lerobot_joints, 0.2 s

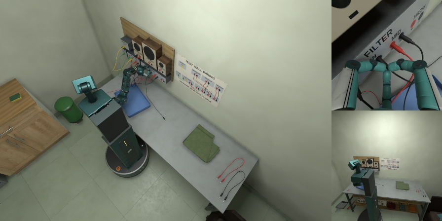R joints 73 45 101 -24 -69 163, 140 -622 291, -39 -61 -68, -31 79 -53, 7, tips 0 -11 134, 10 6 135, -11 6 135. Torso joints 555. Base. Camera -827 156 1620, 36 -37 -86, -73 -68 0
{"j1.pos": 73.0, "j2.pos": 45.2, "j3.pos": 100.7, "j4.pos": -24.3, "j5.pos": -69.2, "j6.pos": 162.9, "grip.pos": 5, "thumb_x.pos": 0.0, "thumb_y.pos": -11.2, "thumb_z.pos": 134.1, "index_x.pos": 10.2, "index_y.pos": 5.9, "index_z.pos": 135.0, "middle_x.pos": -10.6, "middle_y.pos": 6.1, "middle_z.pos": 135.2, "t1.pos": 555.4, "forward.pos": 0.0, "left.pos": 0.0, "turn_left.pos": 0.0}

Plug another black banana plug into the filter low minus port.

{"j1.pos": 72.0, "j2.pos": 45.8, "j3.pos": 102.4, "j4.pos": -25.0, "j5.pos": -71.4, "j6.pos": 162.4, "grip.pos": 16, "thumb_x.pos": 0.0, "thumb_y.pos": -19.2, "thumb_z.pos": 136.4, "index_x.pos": 17.6, "index_y.pos": 10.2, "index_z.pos": 136.2, "middle_x.pos": -17.7, "middle_y.pos": 9.8, "middle_z.pos": 136.2, "t1.pos": 555.5, "forward.pos": 0.0, "left.pos": 0.0, "turn_left.pos": 0.0}
